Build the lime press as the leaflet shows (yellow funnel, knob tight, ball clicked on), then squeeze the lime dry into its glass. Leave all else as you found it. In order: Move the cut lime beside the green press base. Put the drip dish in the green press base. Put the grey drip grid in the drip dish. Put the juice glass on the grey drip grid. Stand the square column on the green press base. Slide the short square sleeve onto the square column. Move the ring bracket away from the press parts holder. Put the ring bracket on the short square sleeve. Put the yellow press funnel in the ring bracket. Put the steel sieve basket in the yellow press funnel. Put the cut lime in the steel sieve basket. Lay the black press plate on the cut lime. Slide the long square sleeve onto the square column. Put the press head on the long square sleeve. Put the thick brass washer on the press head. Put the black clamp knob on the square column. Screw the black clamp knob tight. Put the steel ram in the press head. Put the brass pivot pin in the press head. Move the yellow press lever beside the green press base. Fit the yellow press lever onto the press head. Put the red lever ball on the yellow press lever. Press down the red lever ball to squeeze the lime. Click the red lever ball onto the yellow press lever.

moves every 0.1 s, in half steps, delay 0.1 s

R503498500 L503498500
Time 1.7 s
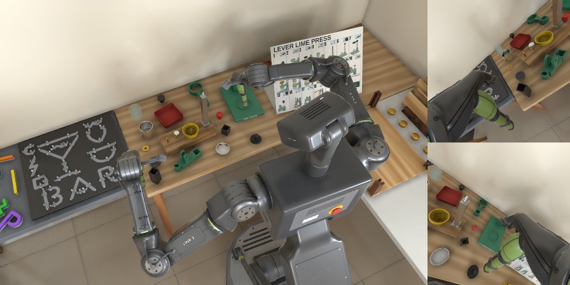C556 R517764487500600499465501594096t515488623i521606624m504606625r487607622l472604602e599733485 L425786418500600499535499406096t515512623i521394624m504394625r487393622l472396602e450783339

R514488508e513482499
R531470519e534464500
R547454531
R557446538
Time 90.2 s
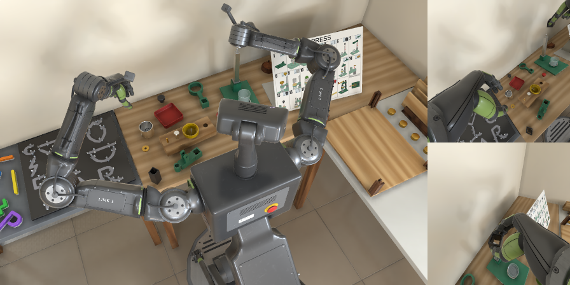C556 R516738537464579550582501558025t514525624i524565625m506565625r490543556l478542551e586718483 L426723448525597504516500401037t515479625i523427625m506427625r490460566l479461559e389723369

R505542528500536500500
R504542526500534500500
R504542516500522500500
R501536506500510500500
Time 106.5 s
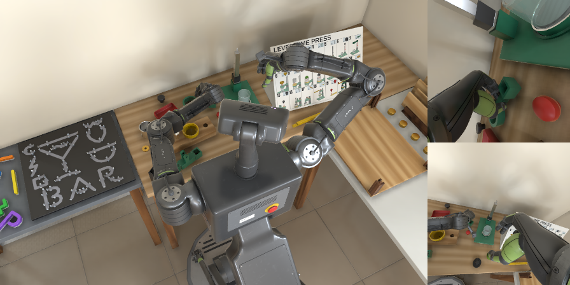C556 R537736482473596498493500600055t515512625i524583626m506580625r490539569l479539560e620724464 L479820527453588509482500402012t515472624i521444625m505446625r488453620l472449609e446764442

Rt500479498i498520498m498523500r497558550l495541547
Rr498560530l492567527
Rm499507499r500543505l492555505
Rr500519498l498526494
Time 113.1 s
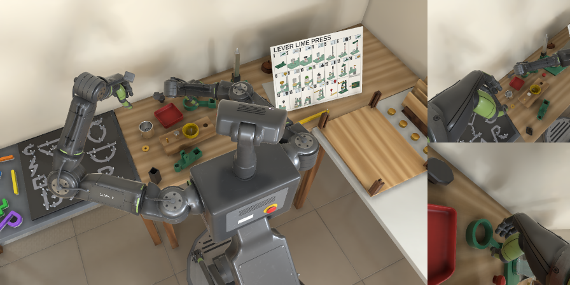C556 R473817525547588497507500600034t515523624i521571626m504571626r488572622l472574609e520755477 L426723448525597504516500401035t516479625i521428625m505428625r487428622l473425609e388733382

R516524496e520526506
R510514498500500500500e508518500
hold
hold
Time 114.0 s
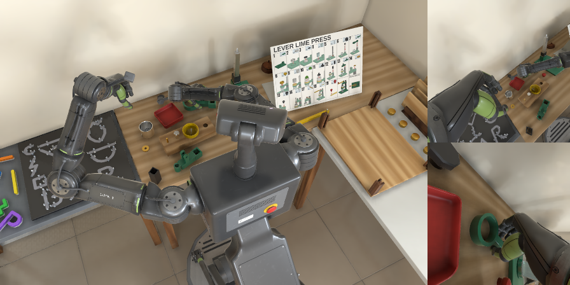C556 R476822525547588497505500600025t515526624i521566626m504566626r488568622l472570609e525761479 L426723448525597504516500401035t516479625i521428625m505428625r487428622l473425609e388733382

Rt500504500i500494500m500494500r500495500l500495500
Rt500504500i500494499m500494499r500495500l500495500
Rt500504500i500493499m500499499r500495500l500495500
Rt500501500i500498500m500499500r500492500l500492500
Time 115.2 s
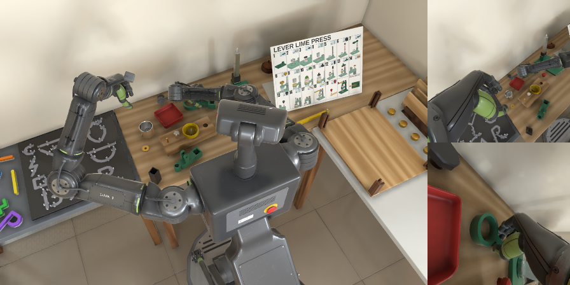C556 R476821525547588497505500600012t516532624i521559626m505559625r488555622l472555609e525761479 L426723448525597504516500401035t516479625i521428625m505428625r487428622l473425609e388733382

R504438499500498500500
R514418499500486500500
R522412499500474500500
R531410501500468502500
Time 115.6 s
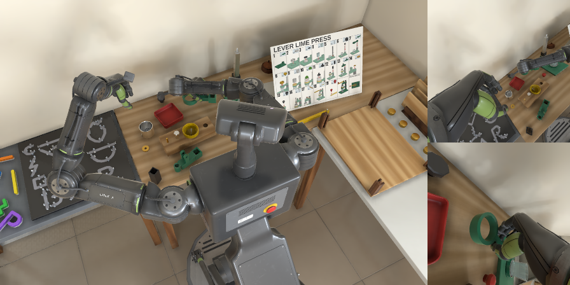C556 R477809525547588501498501600012t517532624i521559626m504559626r488554622l472555609e529756482 L426723448526597504516500401035t516479625i521428625m505428625r487428622l473425609e388733382

R531412501500466502500e569448529
R531414501500464500500e569446521
R531412499500464500500
R533414500500464500500
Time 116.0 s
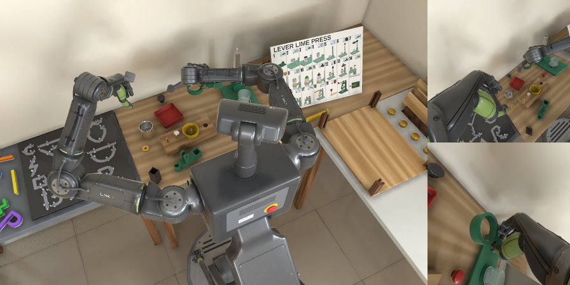C556 R484790526545589514471500596012t517532624i521559626m504559626r488554622l472555609e545744489 L426723448525597504516500401035t516479625i521428625m505428625r487428622l473425609e388733381

R533412500500464500500
R535414500500464500500t500526489i499483493
R533414500500464500500e561460498
R533418502500464500500
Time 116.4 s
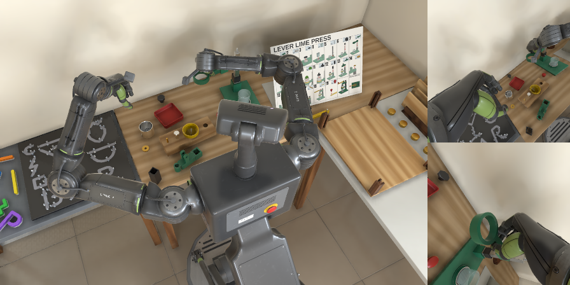C556 R490772527539589526446500584012t517532624i521559626m504559626r488554622l472555609e560736490 L426723448525597504516500401035t516479625i521428625m505428625r487428622l473425609e388733382

R533422502500464500500
R533432500498464500500
R533440500498464500500
R535450502500464500500
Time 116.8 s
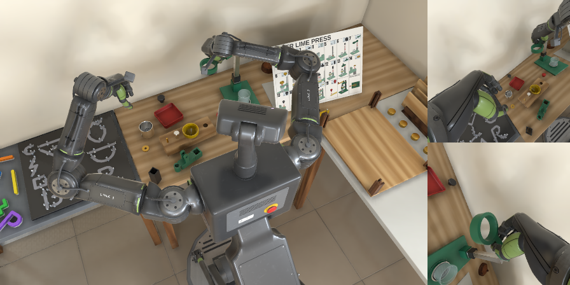C556 R497756528530589535425500566012t517532624i521559626m504559626r488554622l472555609e574730489 L426723448525597504516500401035t516479625i521428625m505428625r487428622l473425609e388733381

R535460502502464500500t499526490r500497499
R533474502500464500500
R533482502500462500500
R533490502500462500500
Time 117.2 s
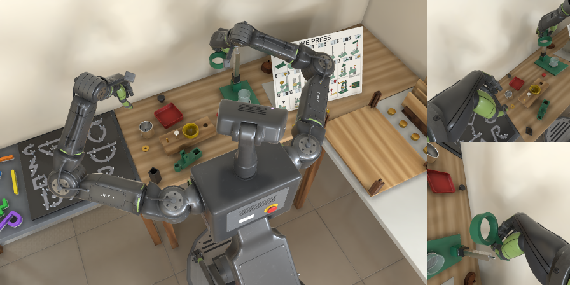C556 R503749529519589542409500542012t516532624i521559626m504559626r488554622l472555609e585731487 L426723448525597504516500401035t516479625i521428625m505428625r487428622l473425609e388733381

R533496502500464500500e542514488
R533498502500464500500e542512486
R533496502500464500500
R531496503500464500500
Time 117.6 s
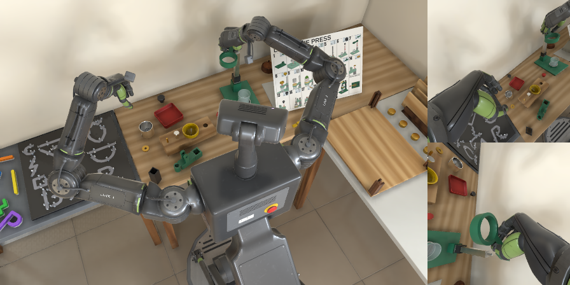C556 R510748530507589546401500515012t516532624i521559626m504559626r488554622l472555609e595734484 L426723448525597504516500401035t516479625i521428625m505428625r487428622l473425609e388733382

R531498503500464500500
R531498503500464500500
R533498502500464500500
R531498503500464500500
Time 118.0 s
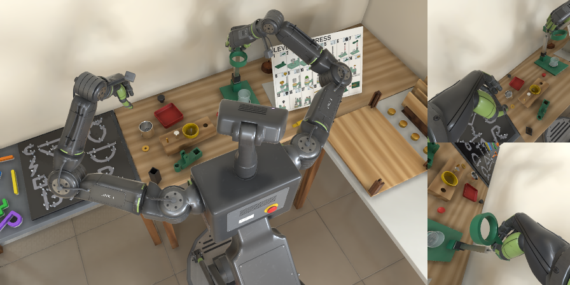C556 R516748531494589546401499488012t516532624i521559626m504559626r488554622l472555609e601738482 L426723448525597504516500401035t516479625i521428625m505428625r487428622l473425609e388733382

R530502503502466500500
R519516502501478498500
R508524500500490498500
R503516497 L500498498
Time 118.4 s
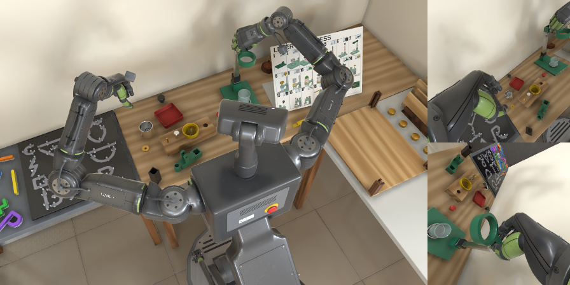C556 R521751532485589544405500468012t516532624i521559626m504559626r488554622l472555609e603741481 L426723448525597504516500401035t516479625i521428625m505428625r487428622l473425609e388733382

R501502498t498526490m500491496
hold
hold
hold
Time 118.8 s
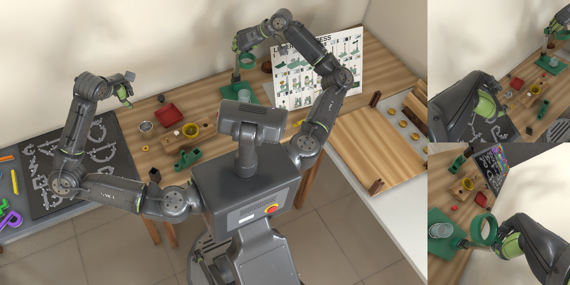C556 R521753532485589543406500467012t515531624i521559625m503559626r487554622l472555609e603742481 L426723448525597504516500401035t516479625i521428625m505428625r487428622l473425609e388733382

hold
hold
R497496497
hold
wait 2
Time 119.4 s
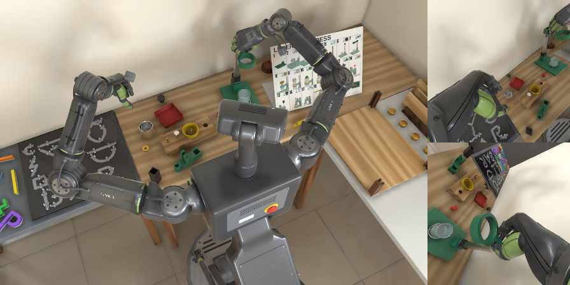C556 R521753532485589543406500467012t515531624i521559625m503559626r487554622l472555609e603742481 L426723448525597504516500401035t516479625i521428625m505428625r487428622l473425609e388733382

R500510498500496500500
R498522499498492500500
R498526500498492499500
R498522500498494499500
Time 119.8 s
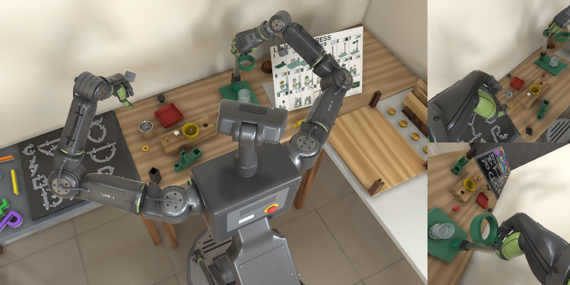C556 R521757532483589542407499464012t515531624i521559625m503559626r487554622l472555609e603743481 L426723448525597504516500401035t516479625i521428625m505428625r487428622l473425609e388733382

R500520498500496500500
R500514498500498500500
R501510498e503502497
R501508498e505498497
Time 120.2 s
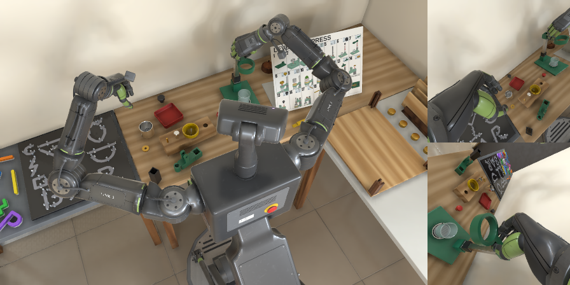C556 R520761533482590541408500461012t515531624i521559625m503559626r487554622l472555609e603745482 L426723448525597504516500401035t516479625i521428625m505428625r487428622l473425609e388733382

hold
R500498498
Ri500484494m501491495r501496498
hold
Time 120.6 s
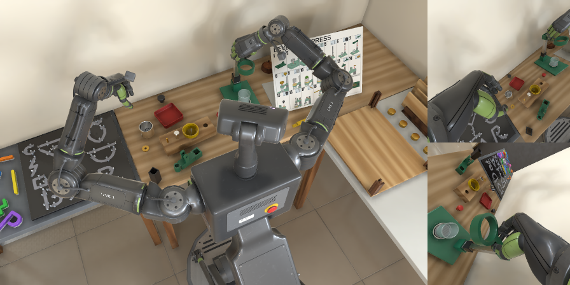C556 R520763533483590541408500461012t515531624i521559625m503559626r487554622l472555609e604745481 L426723448525597504516500401035t516479625i521428625m505428625r487428622l473425609e388733382

hold
R501520496
R500542498i498486494r500497499
R500554498
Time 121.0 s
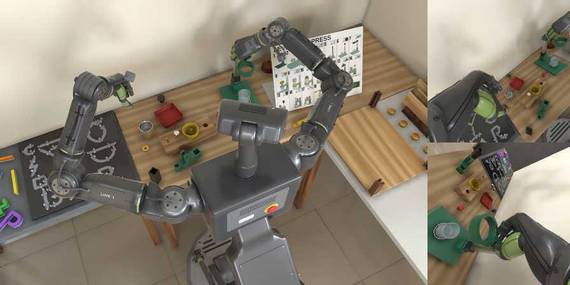C556 R520766532483590541408500462012t515531624i522558626m504558625r488554622l472555609e604746481 L426723448525597504516500401035t516479625i521428625m505428625r487428622l473425609e388733382

R500554498500498500500
R500552498
R500550498
R500552498
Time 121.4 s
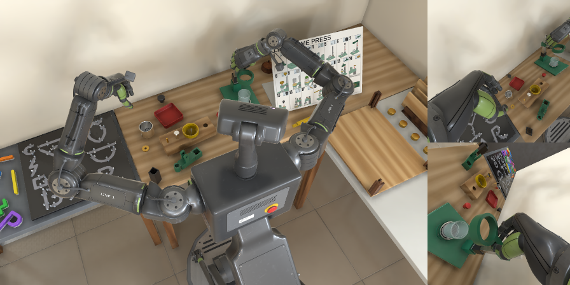C556 R520778533482590540408500461012t515531624i521559625m504558625r488554622l472555609e606751480 L426723448525597504516500401035t516479625i521428625m505428625r487428622l473425609e388733382

R500552498
R500550498e503510497
R500544498
R500530498
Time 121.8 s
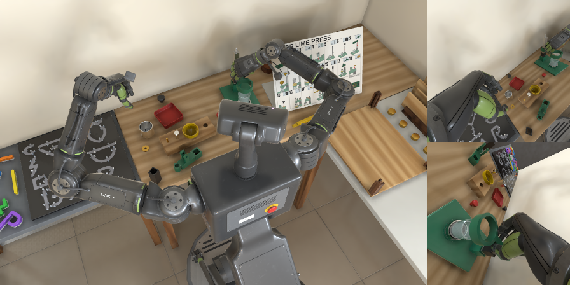C556 R520790532483590540408500461012t515531624i521559625m504558625r488554622l472555609e607755479 L426723448525597504516500401035t516479625i521428625m505428625r487428622l473425609e388733382

R500518498
hold
R500500498
hold
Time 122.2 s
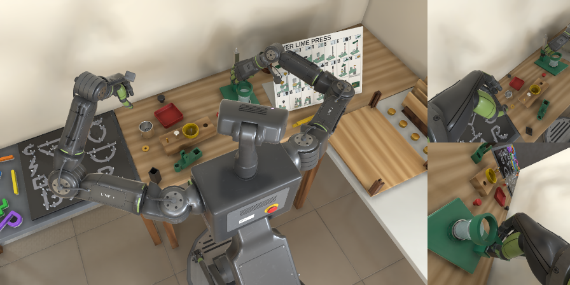C556 R520794532482590541408500461012t515531624i521559625m504558625r488554622l472555609e608756478 L426723448525597504516500401035t516479625i521428625m505428625r487428622l473425609e388733382

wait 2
Rt499514496i499492498m500496499r500499499
Rt500499500i500499500m500499500r500499500
R500496498t500498500i500502500m500502500r500502500l500502500
Rt500496500i500504500m500504500r500505500l500505500
Rt499492499i500512499m500512499r500517500l500516500
R501494496t499490500i500512500m500512500
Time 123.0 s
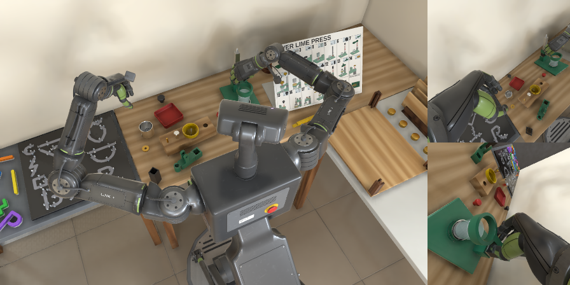C556 R520794532482590541408500461018t516528624i521561626m504560625r487555621l472557609e608756478 L426723448525597504516500401035t516479625i521428625m505428625r487428622l473425609e388733382

R505474486t499494500i500508500r500512500l500510500
R509456479t500499500l501507500
R511454479t500502500
R508462482r500501500
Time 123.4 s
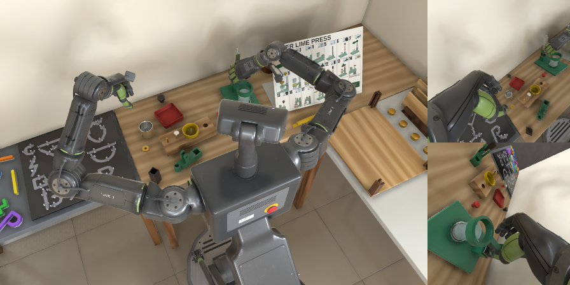C556 R521789530482590541408500461037t515520624i521572626m504572625r487571621l472572609e609755477 L426723448525597504516500401035t516479625i521428625m505428625r487428622l473425609e388733382

R504478489
hold
hold
hold
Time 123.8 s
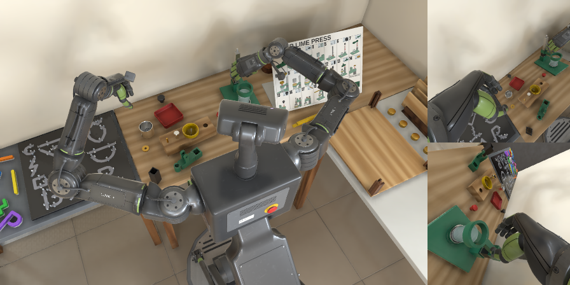C556 R522784528482590540408500461035t515522624i521572626m504572625r487572621l473575609e610753477 L426723448525597504516500401035t516479625i521428625m505428625r487428622l473425609e388733382

R501498498
Rt500497501i500505501m500502501r500499500
Rt500486502i501516502m501511502r501489495l501494499
Rt500475500i502527500m502523501r502471475l504478490
Rt500472498i502526498m502529500r502469455l507464469
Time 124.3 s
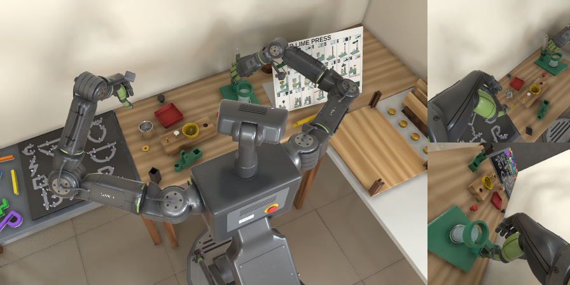C556 R522784528482590540408500461044t515517625i521578627m504575626r488569620l473573609e610753477 L426723448525597504516500401035t516479625i521428625m505428625r487428622l473425609e388733382

Rt500479497i502518497m502523498r502482457l505473458
Rm501513498r501495474l502489463
Rl500499483
hold
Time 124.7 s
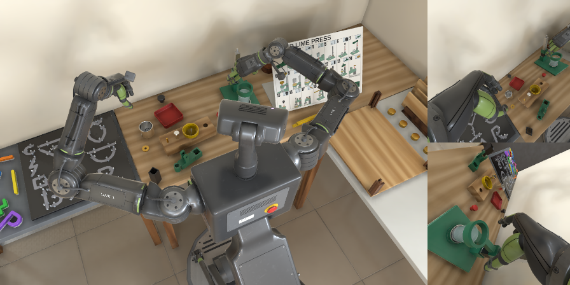C556 R522784528482590540408500461096t515489623i524604625m506605626r490539572l479538567e610753477 L426723448525597504516500401035t516479625i521428625m505428625r487428622l473425609e388733382

Rt500504501i500497501m500497500r500501495l500500497
R484498483496506499500t500509501i500495500m500495500
R459498465490514500500m500494500
R439498449485522499500m500495500
